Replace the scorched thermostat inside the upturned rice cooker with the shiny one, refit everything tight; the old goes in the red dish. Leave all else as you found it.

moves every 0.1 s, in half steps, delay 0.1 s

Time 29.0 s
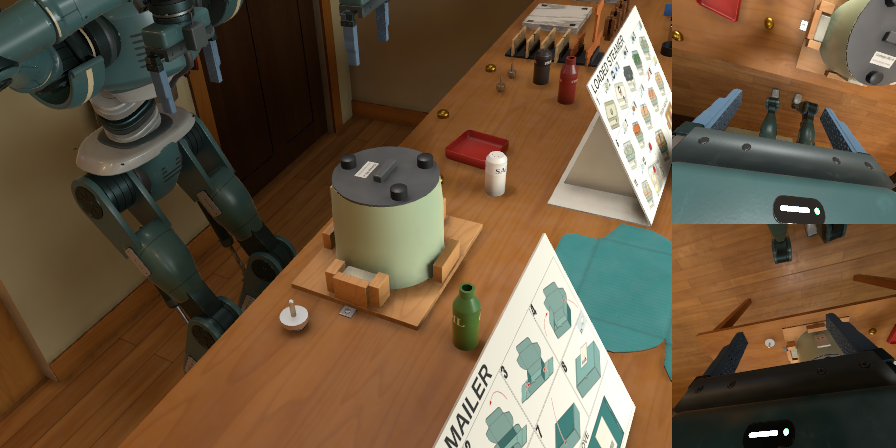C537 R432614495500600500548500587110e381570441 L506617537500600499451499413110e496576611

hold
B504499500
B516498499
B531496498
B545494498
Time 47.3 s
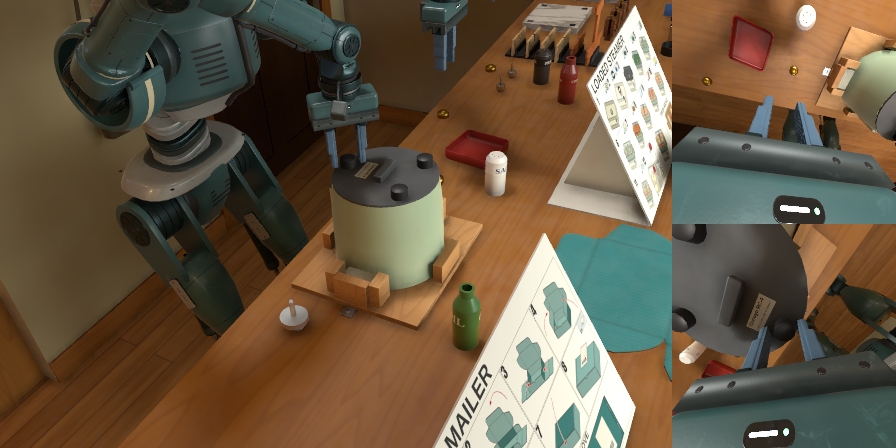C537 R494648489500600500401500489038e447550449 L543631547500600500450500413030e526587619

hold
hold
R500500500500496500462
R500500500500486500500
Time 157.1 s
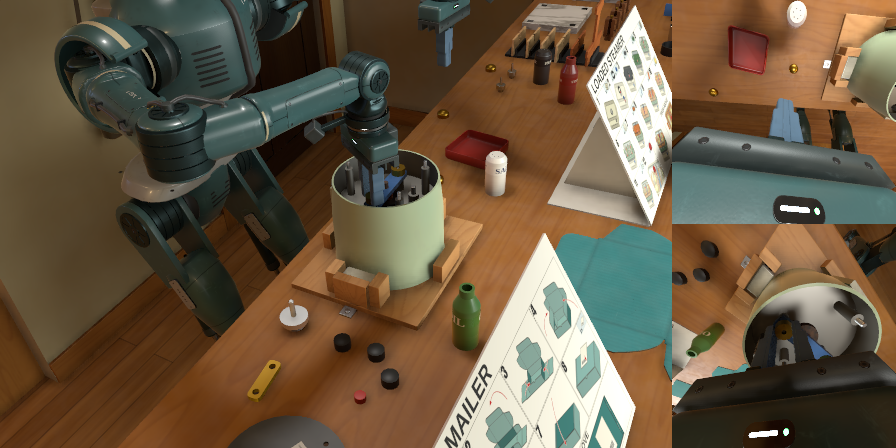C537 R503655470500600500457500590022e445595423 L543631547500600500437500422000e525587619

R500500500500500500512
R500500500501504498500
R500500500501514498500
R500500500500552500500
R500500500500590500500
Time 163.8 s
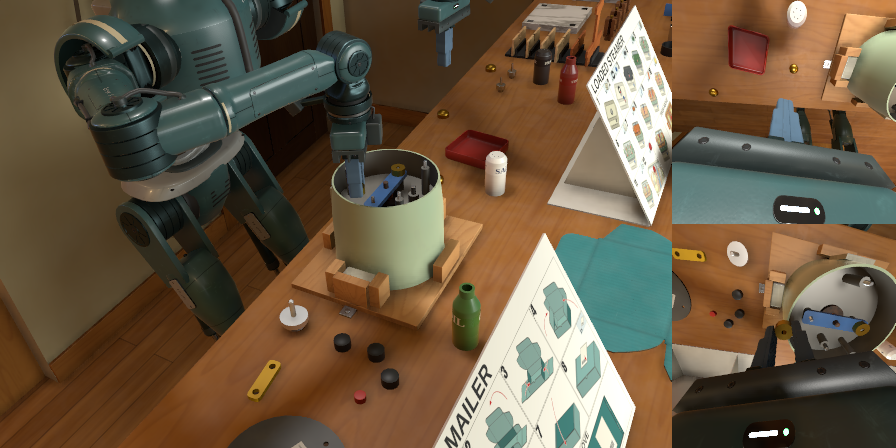C537 R495644454501600500531500595022e430591415 L543631547500600500437500422000e525586619

R456538418499616502500e427514472
R457546420499616502500e433510480
R460554423500616500500
R463560427500618500500
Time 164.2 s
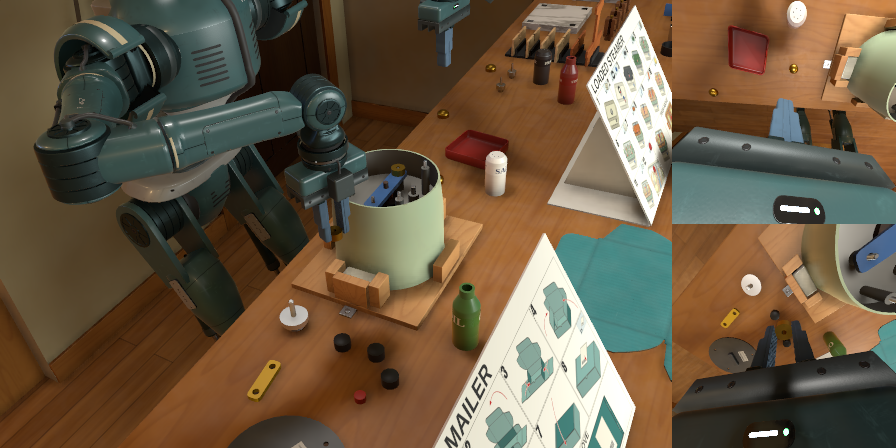C537 R486653437500600500592500539022e415594410 L543631547500600500437500422000e525587619

R467566434500616500500
R468576439500616500500
R473582447500614500500
R477590454500616500500e484524499
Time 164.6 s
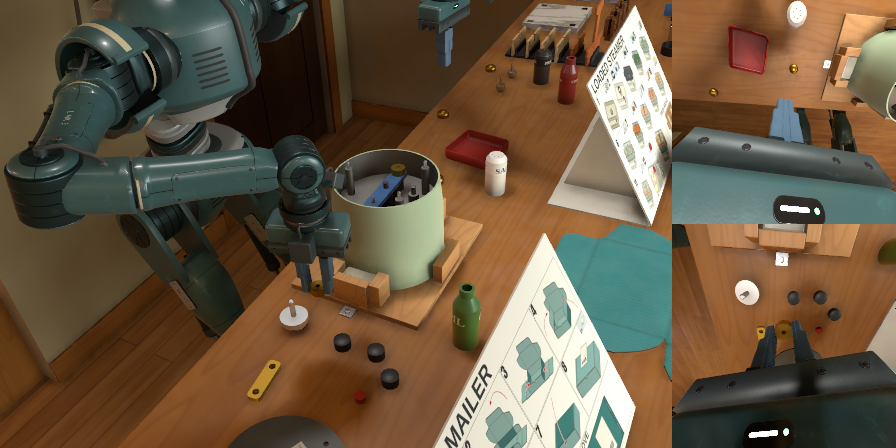C537 R479669424500600500591500458022e406601408 L543631547500600500437500422000e525587619

R484594467500616500500
R489592477500612500500
R492584487500594500500
R498570493500572500500
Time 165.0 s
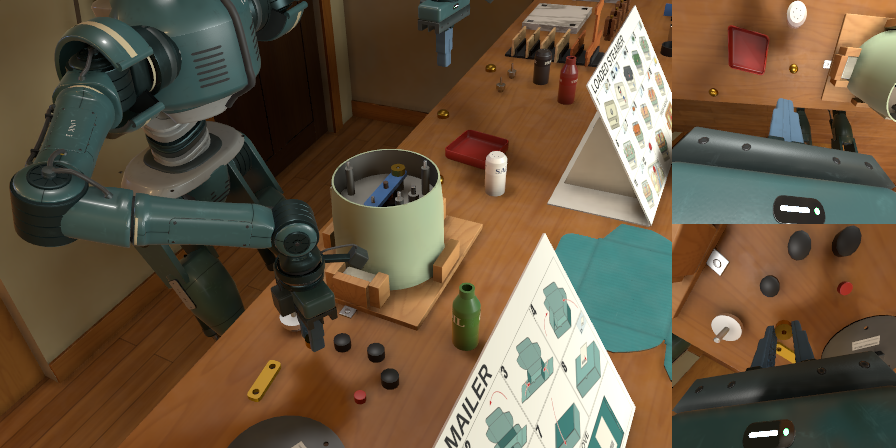C537 R476688418500600500534500406022e406607409 L543631547500600500437500422000e525587619

R501548498500540500500
R500528500
R500512500
hold
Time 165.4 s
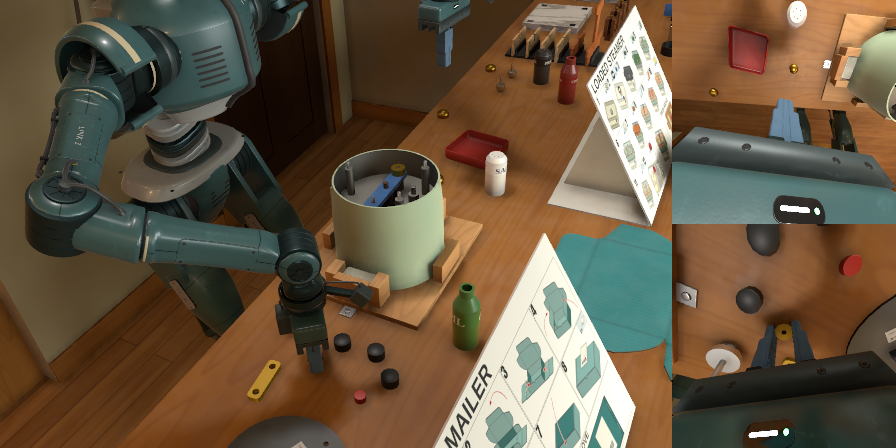C537 R476696418500600500517500401022e408610409 L543631547500600500437500422000e525587619

hold
R500502500500500500512
hold
hold
hold
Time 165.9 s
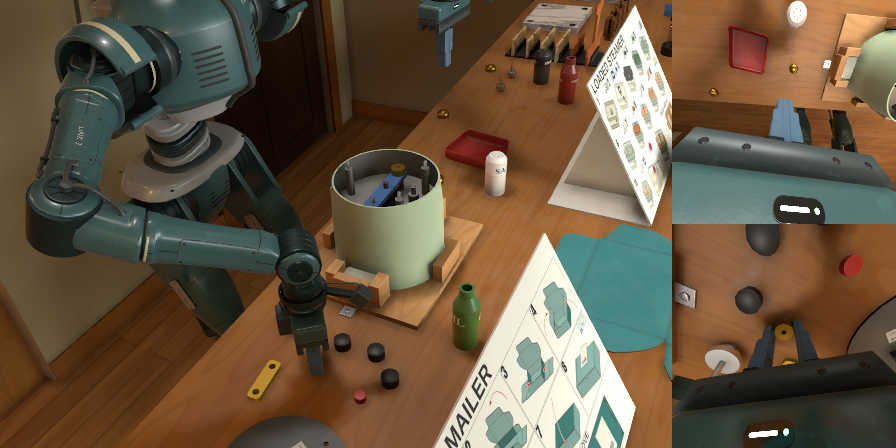C537 R476696418500600500517500401034e408610409 L543631547500600500437500422000e525587619

R500494500501502498500
R501464503501512498500
R503430505500526500500
R508398515500546500500
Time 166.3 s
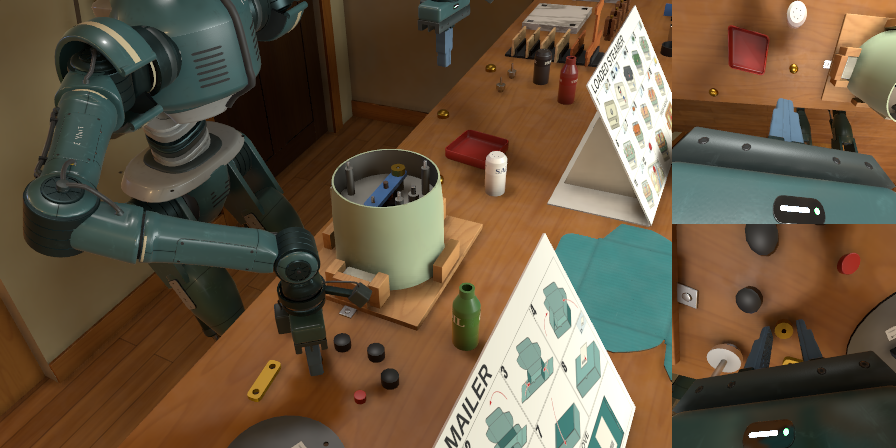C537 R477691418501600500511500401034e406608409 L543631547500600500437500422000e525587619

R514382528500562500500e497458497
R523380546500568500500e517456499
R532386561501572503500
R539400574501572503500
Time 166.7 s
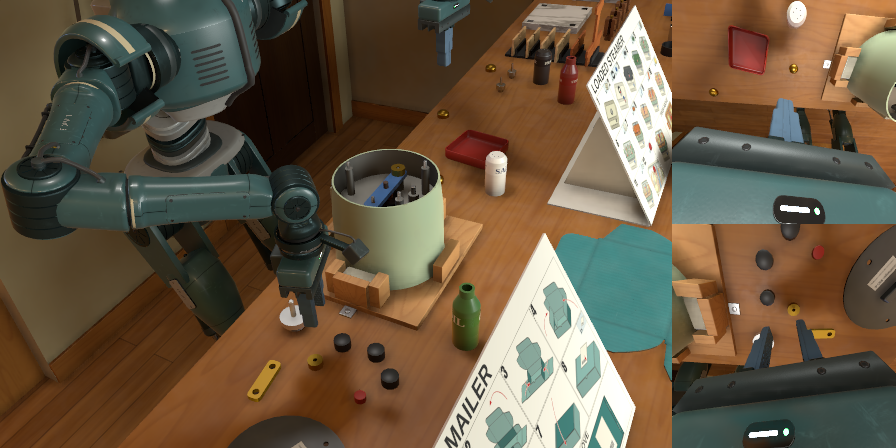C537 R480667425501600500467500406034e408599409 L543631547500600500437500422000e525586619

R546408585502572501500
R551424593502572501500
R555434601500572500500
R558444606500572500500
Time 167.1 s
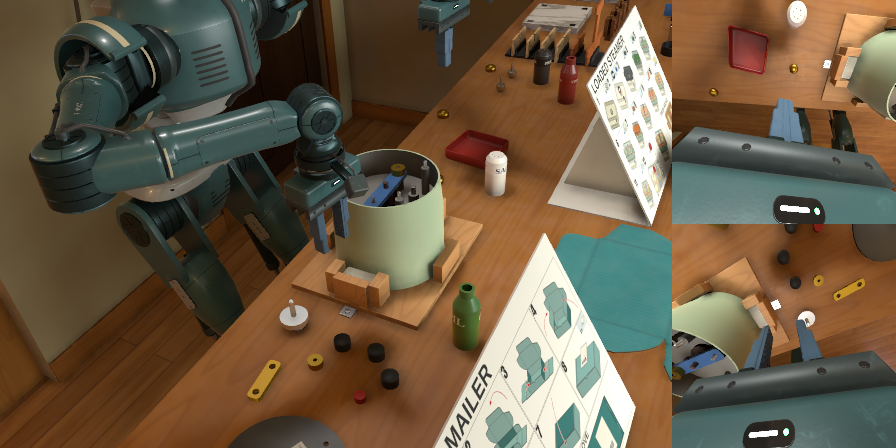C537 R490649443500600500424500435034e424593412 L543631547500600500437500422000e525586619

R558452610502572501500e598462547
R561464613502572501500
R561476613500572500500
R561492613500572500500
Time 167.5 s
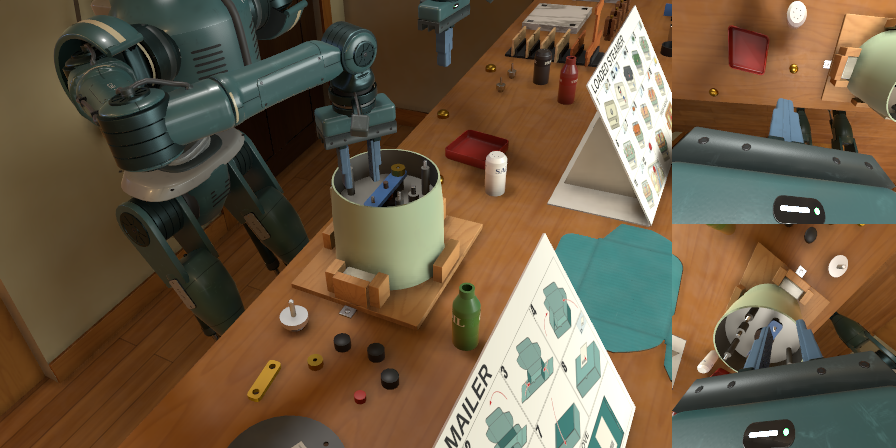C537 R501640464500600500403500475034e440587420 L543631547500600500437500422000e525586619

R559506608502568501500
R547520587503558499500
R533530559501544498500
R518530529501528498500
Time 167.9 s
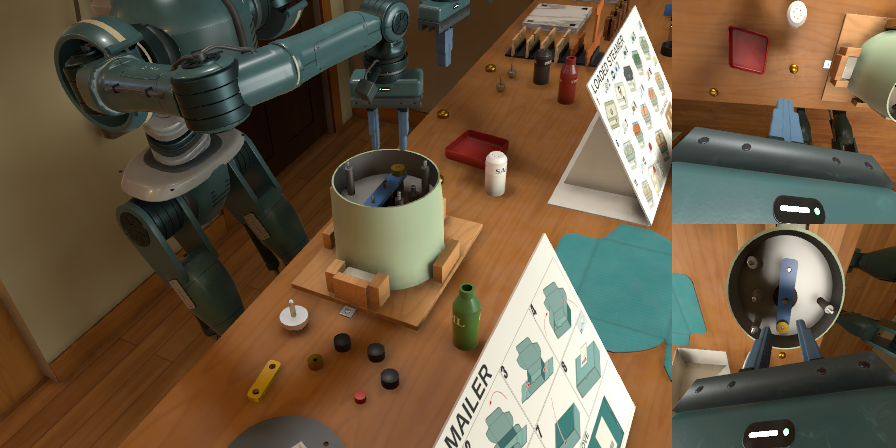C537 R514641488500600500404500526034e459586437 L543631547500600500437500422000e525586619

R506524513500516500500
hold
R500504500
hold
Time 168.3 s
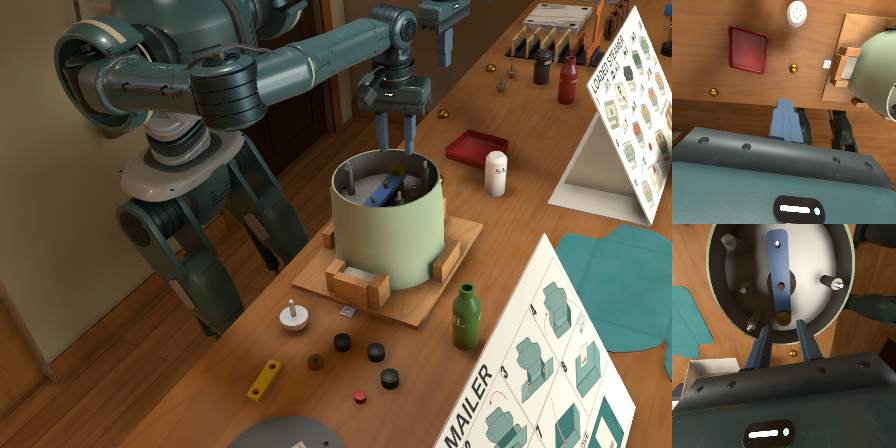C537 R515645490500600500407500536034e460587439 L543631547500600500437500422000e525586619

hold
hold
R500526500500512500500
R501552498500522500500
R501554498500516500500
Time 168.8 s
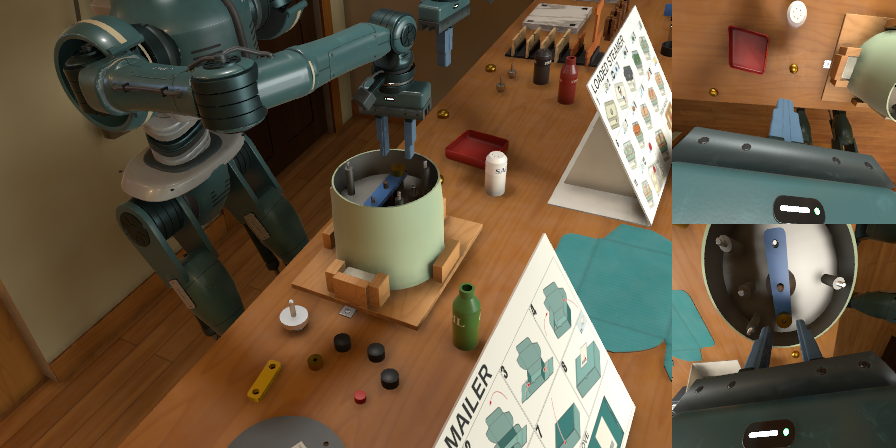C537 R515651490500600500410500543034e461590439 L543631547500600500437500422000e525586619

R500538500
R502518501
hold
R500500500
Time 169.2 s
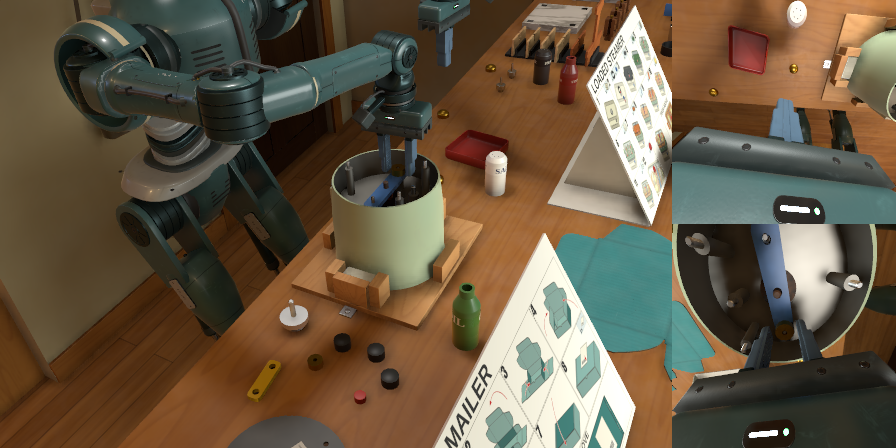C537 R516656490500600500411500545034e461593439 L543631547500600500437500422000e525586619

hold
R500500500501500498466
hold
hold
hold
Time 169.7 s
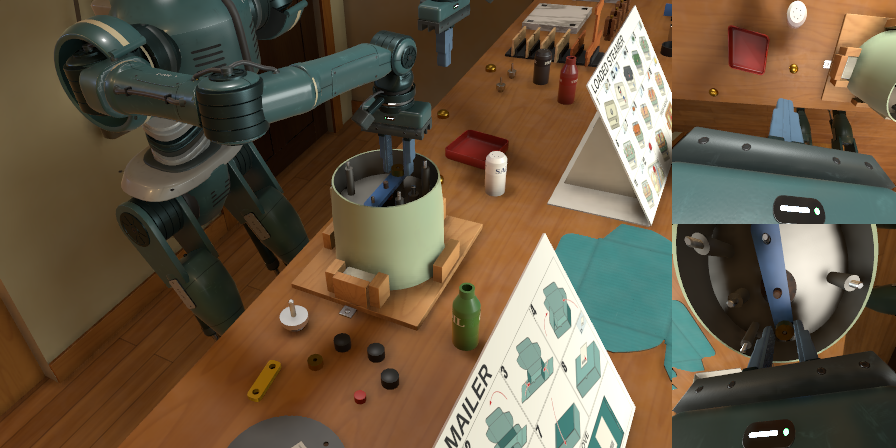C537 R515656490501600500411501545025e461593438 L543631547500600500437500422000e525586619

R500500500500492500500
R500500500500452500500
R500500500500408500500
R500498500500382500500
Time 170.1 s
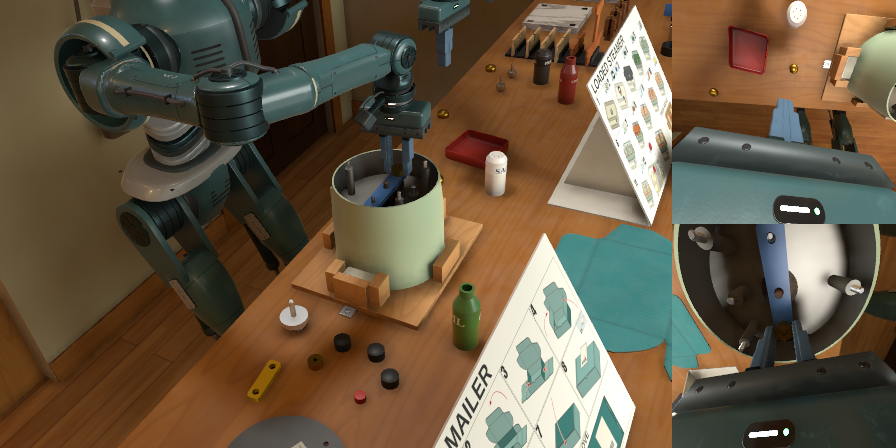C537 R515656490500600500403500524023e461593438 L543631547500600500437500422000e525586619

R500498500500378500500
R500498500500380500500
R500498500498380499500
R500498500499378497500
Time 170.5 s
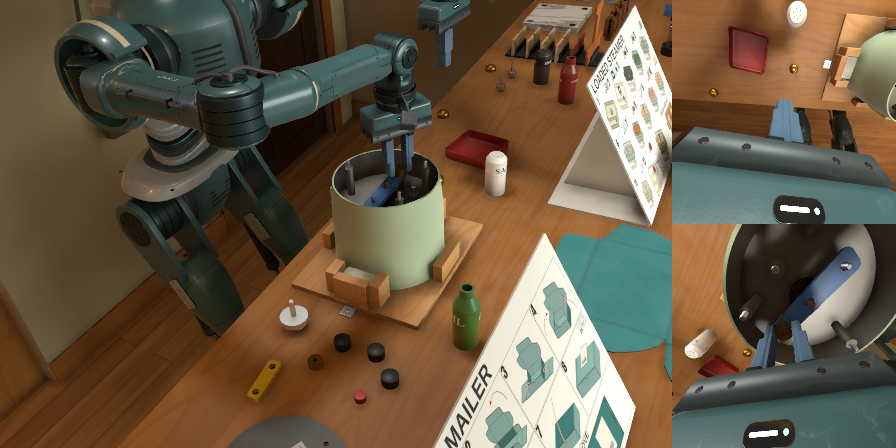C537 R515656490500600500413500450022e461594438 L543631547500600500437500422000e525586619

R500498500501378498500
R500498500500378500500
R501498498500378500500
R501498498501380498500
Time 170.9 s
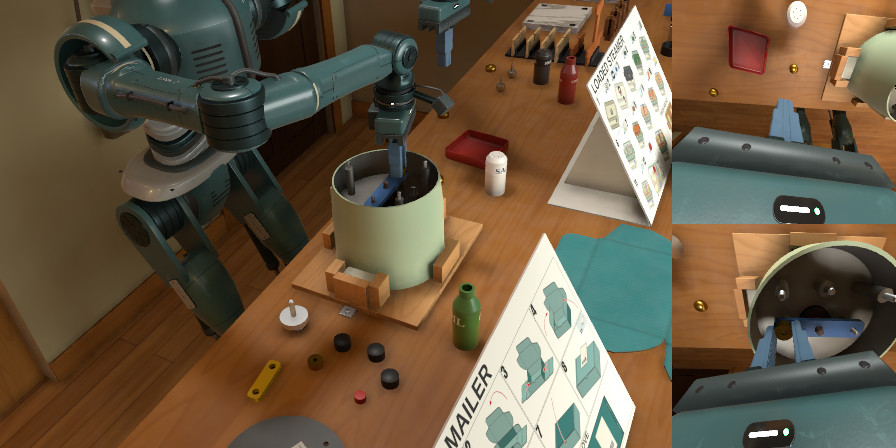C537 R516656490500600500495500400022e461596438 L543631547500600500437500422000e525586619

R499498497501380498500
R499498497501378498500e497496497
R499498497498378499500
R499498497498378499500
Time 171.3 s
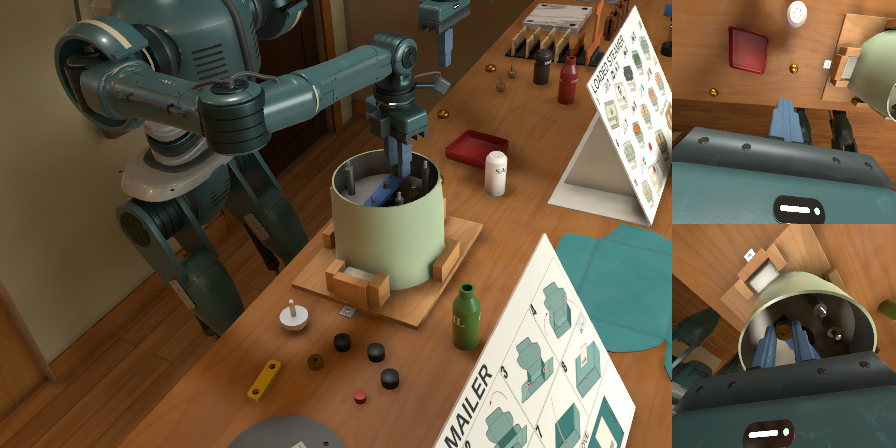C537 R516656490500600501574500432022e461596438 L543631547500600500437500422000e525587619

R501498498498378499500
R501498498498380499500
R501498498499380497500
R501498498499378497500
